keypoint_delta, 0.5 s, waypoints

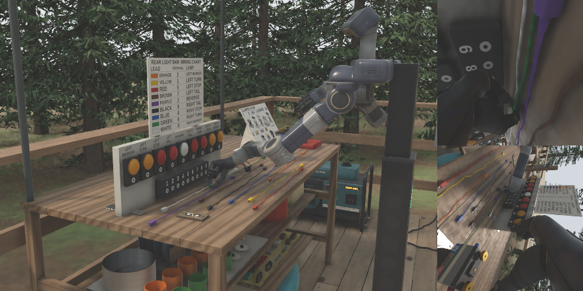R 463 267 2251, -63 71 32, -46 0 -89, 96, tips 15 -12 123, 21 106 124, 4 106 125, -13 107 122, -28 104 102. L -26 540 1781, -38 61 -69, 88 0 -48, 0, tips 15 -35 124, 16 -58 126, 6 -44 67, -10 -40 59, -21 -39 54. Base. Camera 556, 0 20 98, 100 0 0

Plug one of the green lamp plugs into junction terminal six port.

R500500500500500500500500500t500500500i500500500r500500500 L506446476480532545493533547t502485495i503516494m500499496r500499497l500499498 B500500500
